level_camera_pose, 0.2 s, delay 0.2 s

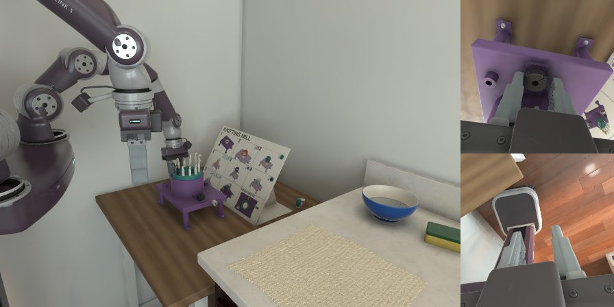R -169 222 547, -1 100 0, 27 1 -96, 36. L -207 489 1159, 9 99 -14, 81 1 58, 35. Base. Camera 599, 0 32 95, 100 -1 0
R458555387499600500527501404036 L448622540509599486581501558035 B500500500

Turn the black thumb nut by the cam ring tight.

R458555388499600500527500404036 L444622540510598486581500558034
